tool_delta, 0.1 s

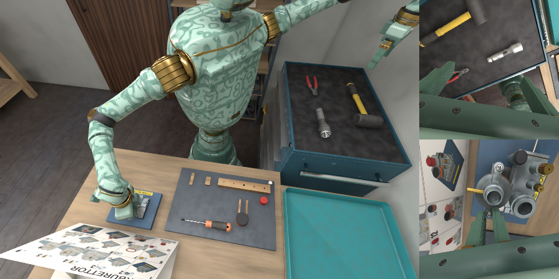R -285 757 237, 0 100 0, -24 0 97, 13. L 595 390 648, 0 100 0, -75 0 -66, 110. Base. Camera 867, 0 80 60, 100 0 0

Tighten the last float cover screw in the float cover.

R501500499500500498510 L500500500 B500500500
